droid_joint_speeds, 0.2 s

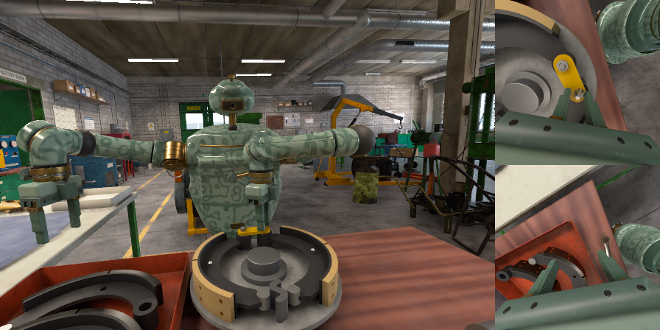R joints 139 66 -120 97 -113 111 -91, 510 -413 153, -1 -1 -100, -99 14 1, 74. L joints 114 28 -93 117 -116 106 115, 431 77 106, 0 1 -100, -86 51 1, 26. Torso joints 204. Base. Camera 1040 13 358, -99 4 -14, 5 100 -4

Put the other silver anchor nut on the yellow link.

[0.00, 0.00, 0.00, 0.00, 0.00, 0.00, 0.00, 0.32, -0.19, 0.02, 0.20, -0.01, -0.20, 0.22, 1.70, 0.77, 0.000, 0.000, 0.000, 0.00]
